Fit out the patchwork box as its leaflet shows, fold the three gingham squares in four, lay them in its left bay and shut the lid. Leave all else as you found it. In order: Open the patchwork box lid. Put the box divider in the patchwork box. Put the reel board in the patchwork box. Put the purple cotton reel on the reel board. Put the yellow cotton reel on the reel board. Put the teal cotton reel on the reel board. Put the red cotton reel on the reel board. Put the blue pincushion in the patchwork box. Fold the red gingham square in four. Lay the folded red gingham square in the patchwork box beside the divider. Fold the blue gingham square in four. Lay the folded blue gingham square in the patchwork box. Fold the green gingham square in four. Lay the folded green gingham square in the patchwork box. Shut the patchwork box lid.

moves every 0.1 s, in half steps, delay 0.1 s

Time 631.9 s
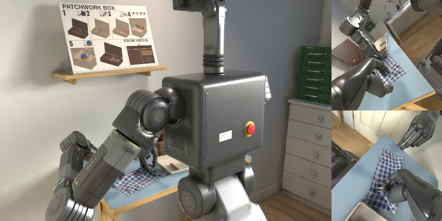C515 R488640541525595517421530447000t516544622i523556625m506555624r490543556l478541551e563575580 L453634505515598511423518439030t515475625i524430625m506430625r490460566l479461560e441609416

R494506495 L488500489501500499500
R491504492497500503500 L493498493
R488504489 L497498497
R488504489
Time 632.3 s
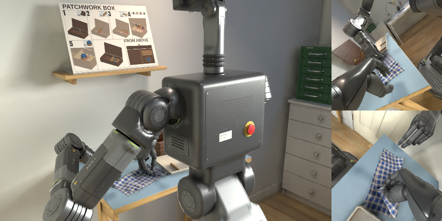C515 R486642540524596516421529446000t516544622i523556625m506555624r490543556l478541551e562576580 L449634503516598513423520440030t515475625i524430625m506430625r490460566l479461560e441608413

R490504490499500504500
R493502493
R493502493499500504500
R491502492497500503500
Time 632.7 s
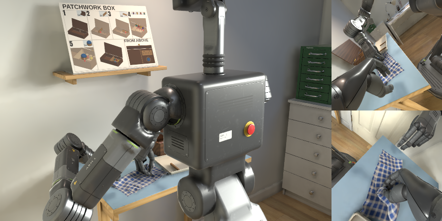C515 R484643538522596515420527446000t516544622i523556625m506555624r490543556l478541551e560578579 L449634503516598513423520440030t515475625i524430625m506430625r490460566l479461560e441608413

R490502490496500504500
R490500490
R493500493499500504500
R493500493499500504500
